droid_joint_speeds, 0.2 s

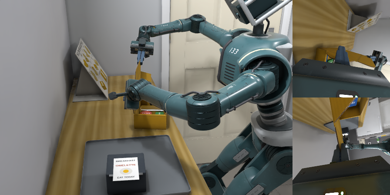R joints 113 53 -116 87 -16 60 96, 508 -151 1054, 1 87 -49, -100 -2 -6, 2. L joints 84 52 -91 104 -75 26 -128, 536 75 960, 40 -77 -49, 0 -54 84, 0. Torso joints 338. Base. Camera 317 1197 1425, 11 -92 -38, -99 -12 -1

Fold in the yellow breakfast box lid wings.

[-0.04, 0.75, 0.19, 1.14, -0.57, -1.16, -0.95, 1.00, 0.21, 0.33, -0.37, 0.75, -0.99, -0.33, 1.01, 1.00, 0.000, 0.000, 0.000, 0.00]
